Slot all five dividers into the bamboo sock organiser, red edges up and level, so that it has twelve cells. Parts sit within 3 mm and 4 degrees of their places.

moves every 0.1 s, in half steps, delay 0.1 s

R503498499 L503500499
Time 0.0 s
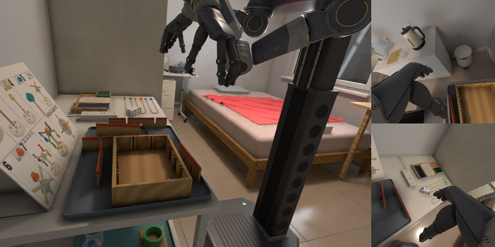C520 R485504472501599488424509564096t515488623i521606624m504606625r487607622l472604602e506457538 L511512371486599501434490575096t515512623i521394624m504394625r487393622l472396602e545504437

B504500500
B513500500
B526500500
B536501500
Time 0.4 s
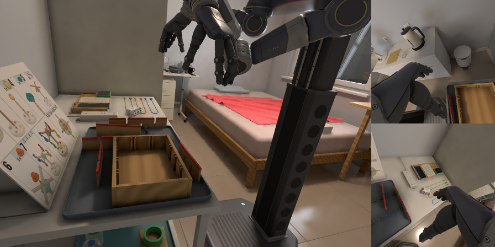C520 R481503471500599488424508564096t515488623i521606624m504606625r487607622l472604602e501457536 L506511370486599501434490575096t515512623i521394624m504394625r487393622l472396602e539504435

B543501500
B544501500
B540501500
B532500500
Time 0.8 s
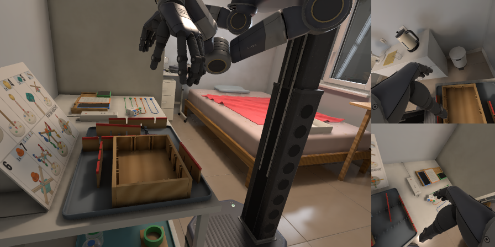C520 R460504464502599488424509564096t515488623i521606624m504606625r487607622l472604602e483457530 L486513364487599501434491575096t515512623i521394624m504394625r487393622l472396602e521504430

B521500500
hold
hold
hold
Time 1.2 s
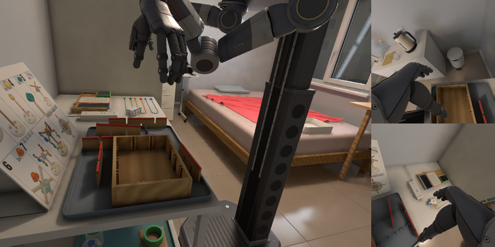C520 R456504463501599488424509564096t515488623i521606624m504606625r487607622l472604602e478456529 L482512363486599501434490575096t515512623i521394624m504394625r487393622l472396602e517504428

hold
hold
hold
hold
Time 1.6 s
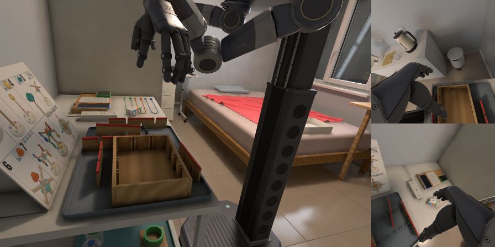C520 R456504463501599488424509564096t515488623i521606624m504606625r487607622l472604602e478457529 L482512362487599501434490575096t515512623i521394624m504394625r487393622l472396602e517504428

hold
hold
hold
hold
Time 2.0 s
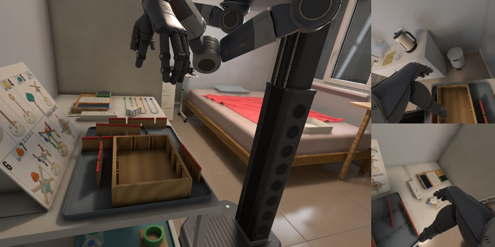C520 R457504463501599488424509564096t515488623i521606624m504606625r487607622l472604602e478456529 L483512363486599501434490575096t515512623i521394624m504394625r487393622l472396602e517504428

Lr500502500
Li501500500m501500500r500520501l501508504
Li502500500r501552487l503537506
Lm502500500r502563457l507561486
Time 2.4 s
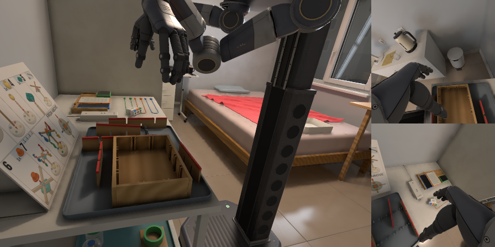C520 R456504463501599488424509564096t515488623i521606624m504606625r487607622l472604602e478456529 L482512362486599501434490575096t515512623i522394624m505394625r488417622l473408608e517504428

Li502500500r502543447l506555457
Lr502515460l504527453
Lr501501486l501504471
Lr500500498l500499493
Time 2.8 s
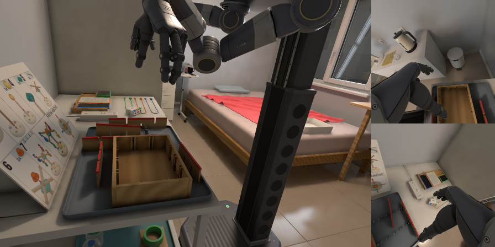C520 R456504463501599488424509564096t515488623i521606624m504606625r487607622l472604602e478456529 L482512363486599501434490575096t515512623i524395624m506394625r490460569l478461562e517504428

Lt500496501i500507501m500504500r500500497l501499497
L500500500500504500500t500488501i500515501m500512500
L496500501503510499500t500489501i500514501m500512500l500500498e497486509
L489500502506520496500t500487500i500511500m500512500e496476518
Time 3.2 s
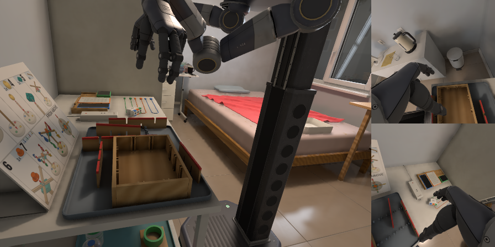C520 R456504463501599488424509564096t515488623i521606624m504606625r487607622l472604602e478457529 L482512363487599502437490577081t515502624i524408626m506404625r490460566l479461560e516503429

L485500506506528494500t500488500i500511500m500512500e497474522
L483506507505532493500t500487500i500511500m500512500e500476523
L480512508505534493500t500487500i500511500m500512500e503480522
L478522509505534491500t500489500i500512500m500512500e504484520
